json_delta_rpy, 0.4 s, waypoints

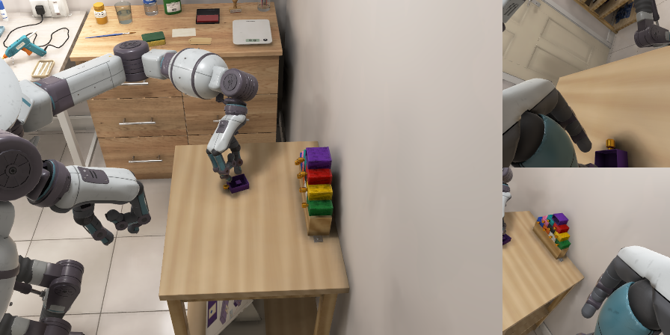R 544 -314 1209, 0 0 -100, 91 42 0, 11, tips 22 36 153, 23 80 155, 8 54 93. L 729 172 861, 28 -27 -92, 65 76 -2, 7, tips 21 -38 153, 23 -77 154, 9 -54 92. Base. Camera 744 -831 1834, 3 72 -69, 100 -5 -1

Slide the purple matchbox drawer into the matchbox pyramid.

{"right": {"position": {"x": -0.3, "y": 0.1, "z": 0.1}, "thumb": {"thumb_x": -0.3, "thumb_y": -0.7, "thumb_z": 0.0}, "index": {"index_x": -0.2, "index_y": -0.2, "index_z": 0.0}, "middle": {"middle_x": -0.1, "middle_y": 0.1, "middle_z": 0.2}}, "left": {"position": {"x": -14.8, "y": -5.1, "z": -5.3}, "rotation": {"roll": -2.9, "pitch": -0.4, "yaw": 32.7}, "thumb": {"thumb_x": 0.0, "thumb_y": -0.1, "thumb_z": 1.0}, "index": {"index_x": -0.2, "index_y": 0.1, "index_z": 0.0}, "middle": {"middle_x": 0.0, "middle_y": 0.0, "middle_z": -0.1}}, "base": {"forward": 0.0, "left": 0.1, "turn_left": 0.0}}
